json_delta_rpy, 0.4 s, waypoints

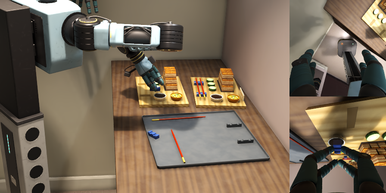R 423 -208 81, 43 -41 -80, 68 73 -1, 12, tips 19 -15 130, 19 14 131, -19 7 128, -19 -7 128. L 349 219 335, 0 0 -100, 0 -100 0, 112, tips 19 66 131, 19 -66 131, -19 -66 131, -19 66 131. Base. Camera -676 -1403 789, 59 69 -43, 76 -65 2

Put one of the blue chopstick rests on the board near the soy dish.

{"right": {"position": {"x": -8.7, "y": 54.3, "z": -9.3}, "rotation": {"roll": 0.6, "pitch": 0.1, "yaw": 6.6}, "grip": 0.00, "thumb": {"thumb_x": 0.0, "thumb_y": 5.9, "thumb_z": -1.9}, "index": {"index_x": 0.0, "index_y": -8.0, "index_z": -3.0}, "middle": {"middle_x": 0.0, "middle_y": 0.0, "middle_z": 1.0}, "ring": {"ring_x": 0.0, "ring_y": 0.0, "ring_z": 1.0}}, "left": {"position": {"x": -0.1, "y": -0.1, "z": 0.0}, "rotation": {"roll": -0.1, "pitch": -0.1, "yaw": 0.0}}, "base": {"forward": 0.2, "left": -0.1, "turn_left": 0.0}}
